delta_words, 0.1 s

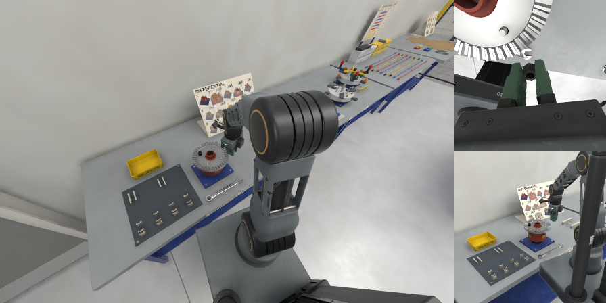R 21 534 444, -1 100 1, 54 -1 84, 16. Base. Camera 1564, 0 77 63, 100 0 0

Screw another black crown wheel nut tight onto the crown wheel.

R left 31 up 2 away 1 ccw 21 close 16 B500500500
